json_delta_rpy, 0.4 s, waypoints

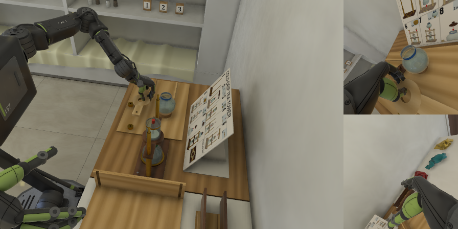R 443 -416 1306, 70 65 -29, 57 -75 -33, 96, tips 15 -12 123, 21 106 124, 4 106 125, -13 107 122, -28 104 102. L 499 351 870, 1 0 -100, -78 -62 -1, 15, tips 14 -30 125, 24 -60 125, 5 -61 125, -10 -43 56, -22 -42 51. Base. Camera 607 -656 1699, 2 73 -68, 100 4 7

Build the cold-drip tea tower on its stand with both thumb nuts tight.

{"right": {"position": {"x": -0.5, "y": -0.6, "z": 0.1}, "rotation": {"roll": 0.0, "pitch": -0.1, "yaw": 0.0}, "index": {"index_x": 0.0, "index_y": -0.1, "index_z": 0.0}, "ring": {"ring_x": 0.0, "ring_y": -0.1, "ring_z": 0.0}}, "left": {"position": {"x": -6.9, "y": -90.4, "z": 110.1}, "rotation": {"roll": 0.0, "pitch": -0.3, "yaw": 0.6}, "grip": 0.00, "thumb": {"thumb_x": 3.4, "thumb_y": -23.2, "thumb_z": -8.5}, "index": {"index_x": -2.8, "index_y": 14.5, "index_z": -5.7}, "middle": {"middle_x": -0.1, "middle_y": 8.1, "middle_z": -3.2}, "ring": {"ring_x": -0.3, "ring_y": 0.6, "ring_z": 0.2}, "little": {"little_x": 0.4, "little_y": 0.0, "little_z": 0.0}}, "base": {"forward": 0.0, "left": 0.2, "turn_left": 0.0}}
